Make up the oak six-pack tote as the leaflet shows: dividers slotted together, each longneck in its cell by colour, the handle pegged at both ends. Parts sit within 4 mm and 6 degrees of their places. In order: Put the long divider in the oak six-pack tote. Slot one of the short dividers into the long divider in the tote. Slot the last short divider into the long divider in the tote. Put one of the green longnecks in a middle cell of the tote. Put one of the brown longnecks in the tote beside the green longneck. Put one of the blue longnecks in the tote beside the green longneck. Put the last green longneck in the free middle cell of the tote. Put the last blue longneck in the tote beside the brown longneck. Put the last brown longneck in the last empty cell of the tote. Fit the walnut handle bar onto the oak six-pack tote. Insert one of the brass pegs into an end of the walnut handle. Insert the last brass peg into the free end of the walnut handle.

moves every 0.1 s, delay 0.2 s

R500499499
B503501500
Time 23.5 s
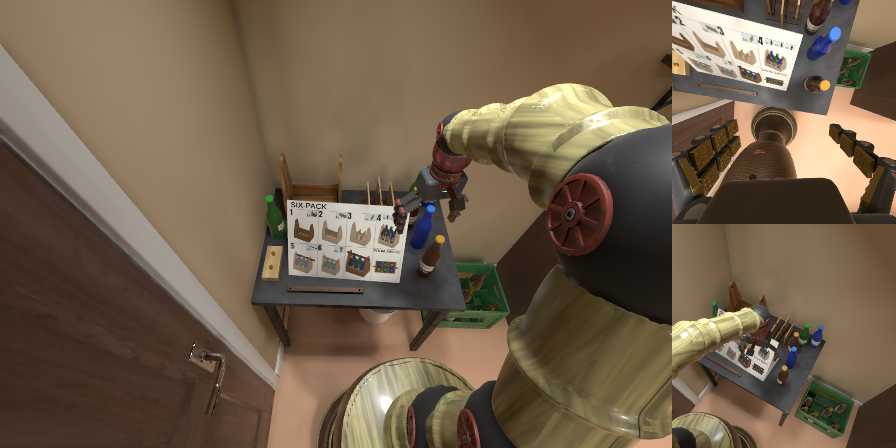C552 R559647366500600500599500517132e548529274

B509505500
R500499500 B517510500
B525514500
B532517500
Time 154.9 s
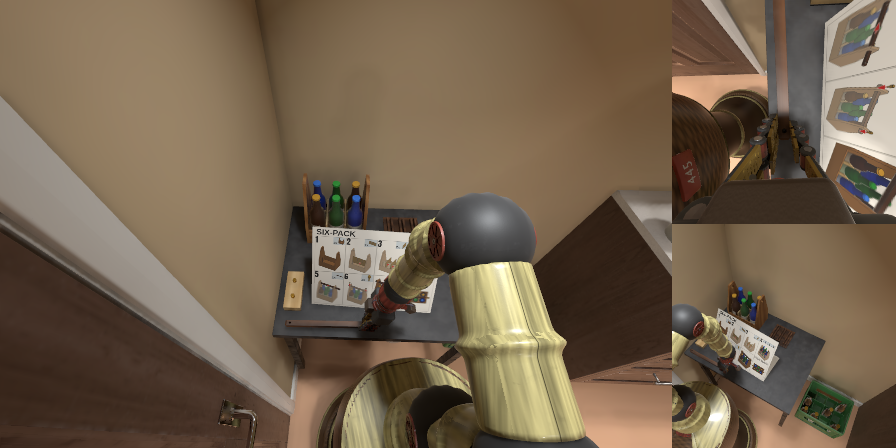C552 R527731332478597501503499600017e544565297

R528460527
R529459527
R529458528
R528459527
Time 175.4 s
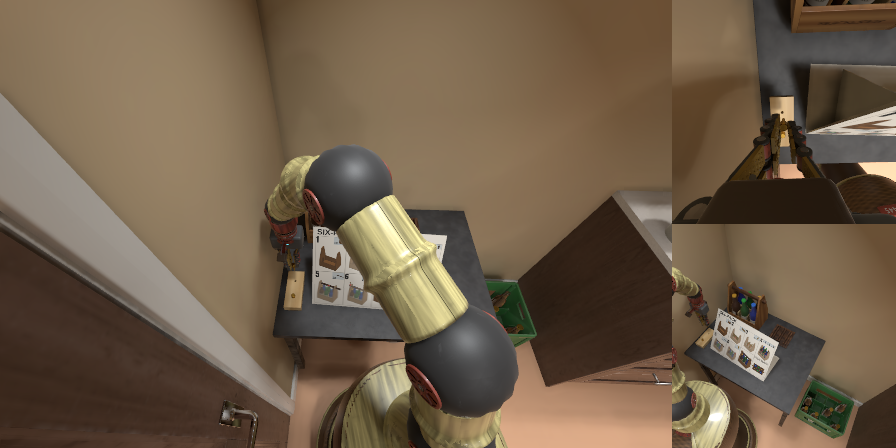C552 R466706374500600501600500497011e507561313

R512449522
R510452526
R509455532
R506460538
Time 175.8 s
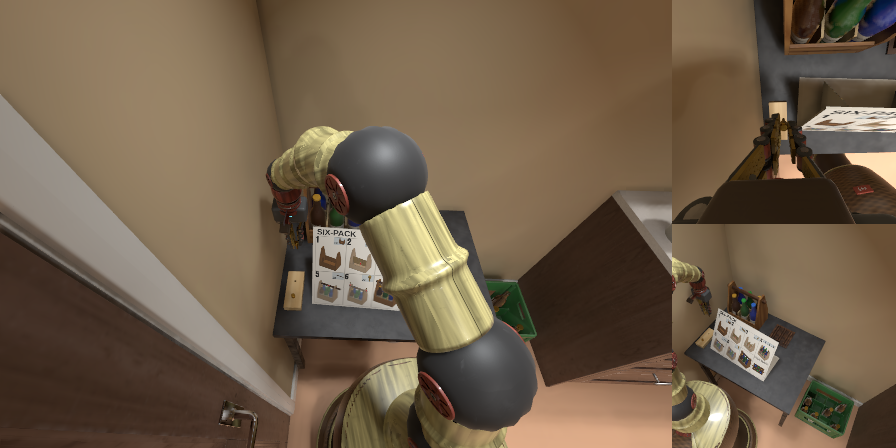C552 R471684382499600500600501497011e514552308

R504465543
R502471546
R501475549
R500478550
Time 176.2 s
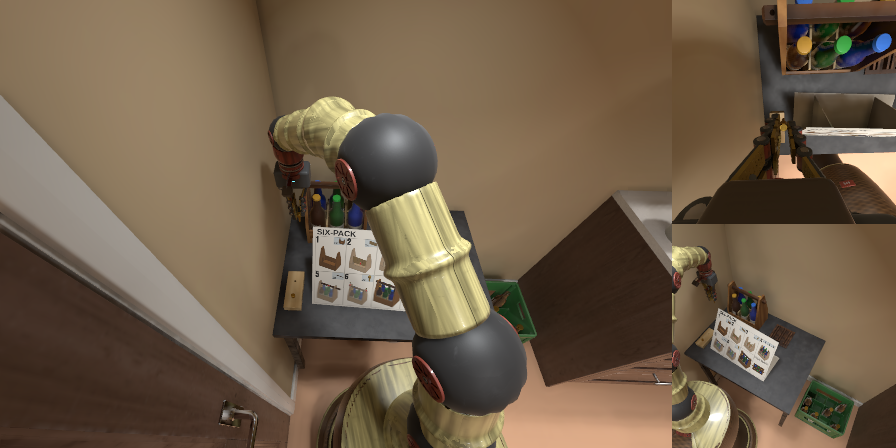C552 R473667398500600499600500497011e516552313

R499481551
R499486548
R499493544
R500503536
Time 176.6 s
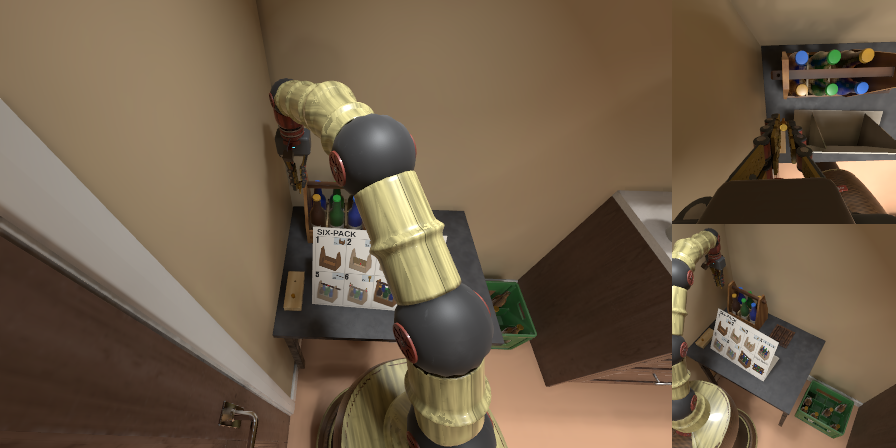C552 R473657419500600499600500497011e514561326

R501511526
R501513513
R501512503
R501507498
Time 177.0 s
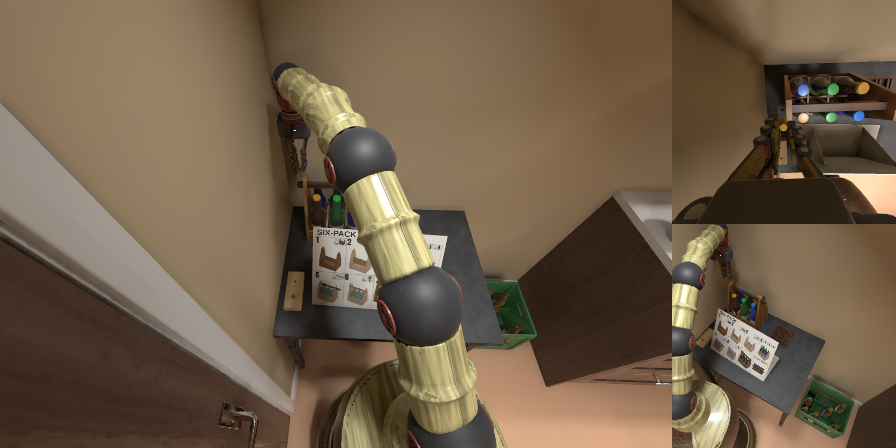C552 R473658435500600499600500497011e512574337

R501503498
hold
hold
hold
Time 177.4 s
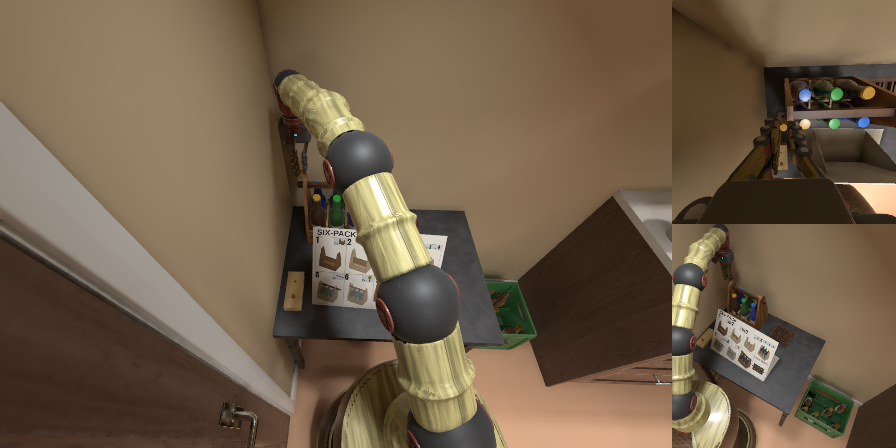C552 R472662436500600500600500497011e512576339

hold
R502499498
hold
hold
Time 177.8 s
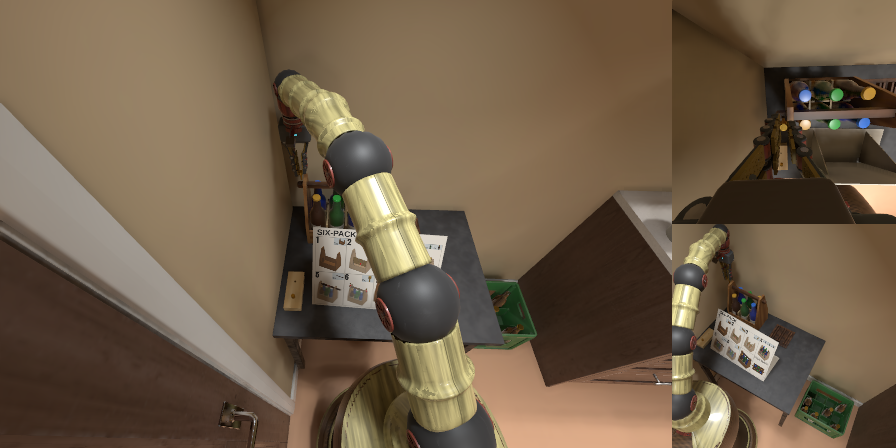C552 R472662436500600500600500497011e512576339

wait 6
R501499498500501500500
R501501498
R500503499
R500503499
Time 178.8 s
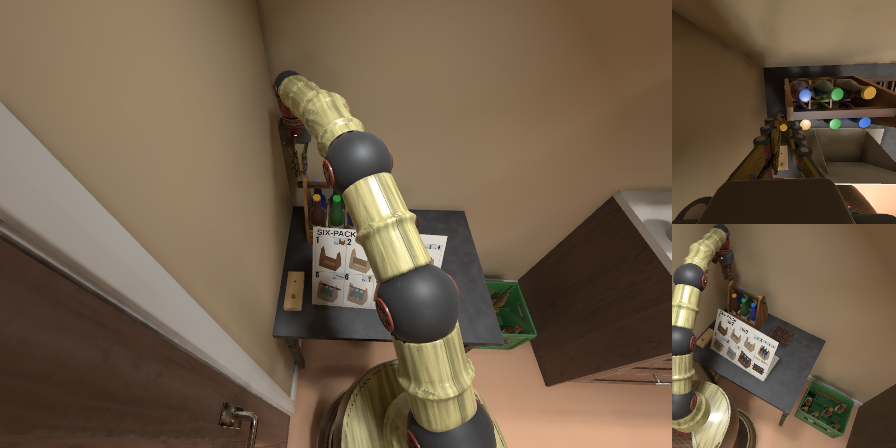C552 R472663436500600500600500496011e512576339

R501503499
R501503498
R501503498
R501503499
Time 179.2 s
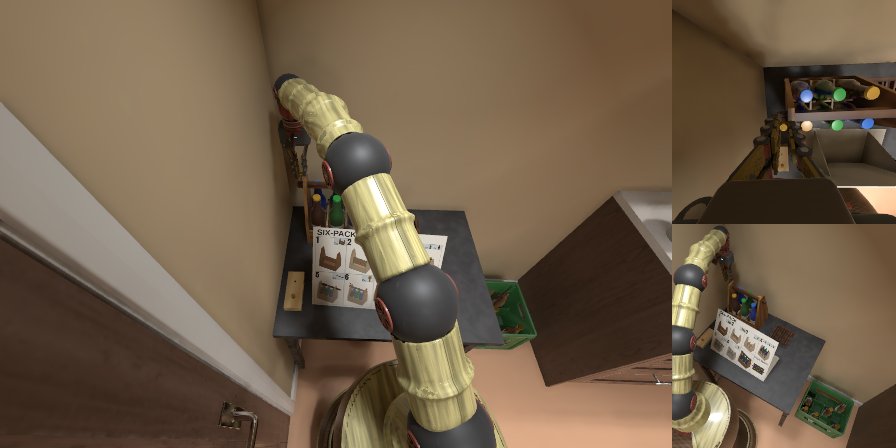C552 R472665436500600500600500496011e511577339

R502504499
R502504499
R502502498
hold
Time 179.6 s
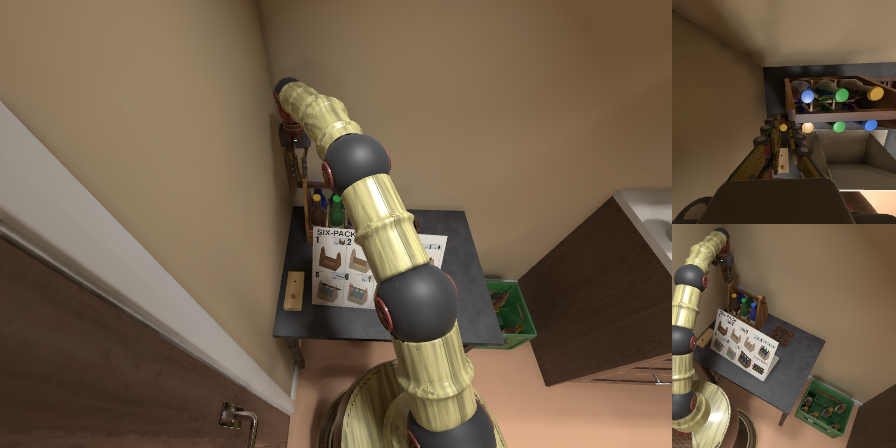C552 R472668436500600500600500496011e511578340

R501498498
hold
hold
hold
R502498499500500501514
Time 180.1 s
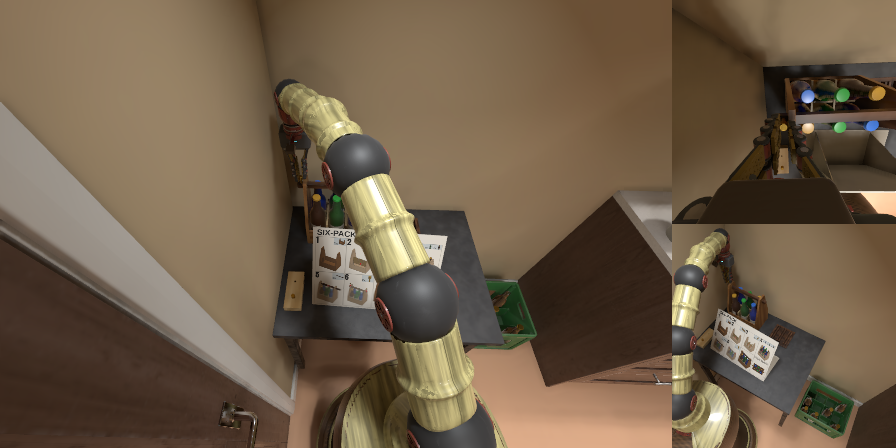C552 R472668436500600500600500496011e511578340

R502498499500500501511
hold
hold
hold
hold
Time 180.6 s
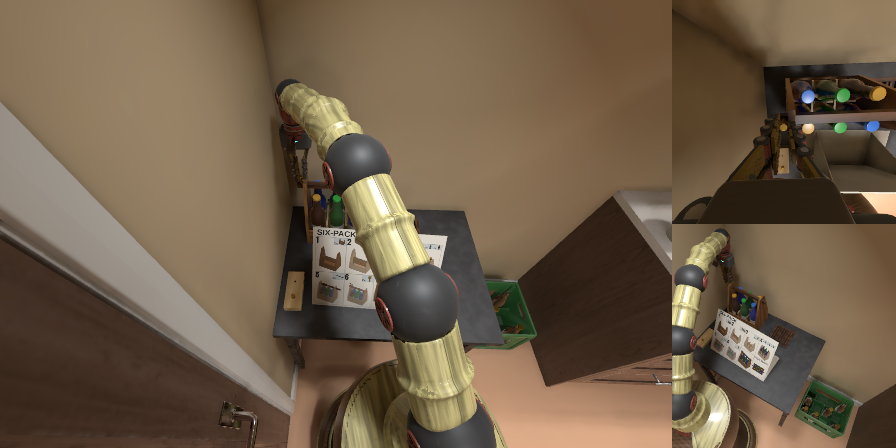C552 R472668436499600500600500496011e511578340

hold
hold
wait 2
R501489497
R502480493500500500510
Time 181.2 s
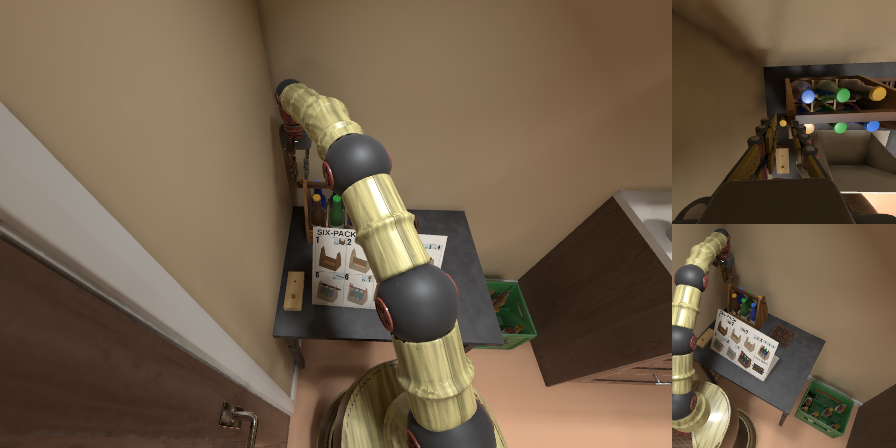C552 R472668436500600500600500496022e511578340

R503477481
R504482467
R505491454
R505500448
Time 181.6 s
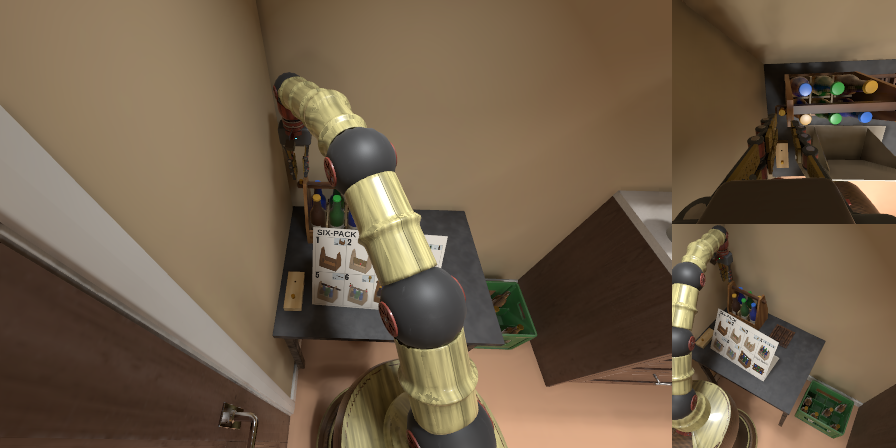C552 R473662430500600500600500496022e512572336

R506506445
R506508445
R505510445
R504512446
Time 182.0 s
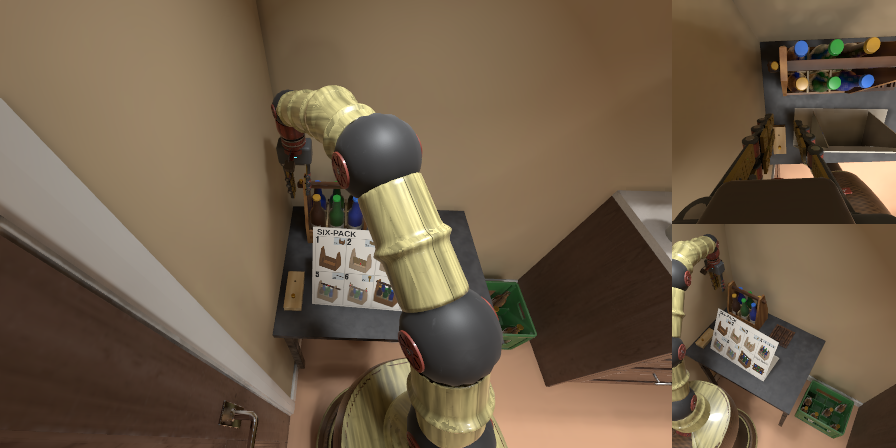C552 R474663409499600501600501496032e515557321

R502518448
R501524450
R498531455
R495537461
